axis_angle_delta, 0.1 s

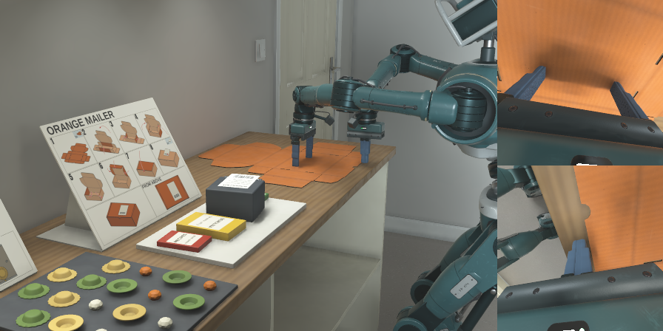R 372 -52 21, -2 0 -100, 100 -1 -2, 0. L 565 7 15, 1 0 -100, 1 100 0, 110. Base. Camera -134 1888 548, 41 -87 -27, -90 -43 0

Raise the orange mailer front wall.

right position: 0.2 0.0 -1.0; rotation: 0.72 0.67 0.18 0.1
left position: -0.2 0.0 -1.6; rotation: -0.44 0.89 -0.06 0.4
base: 0.0 0.0 0.0
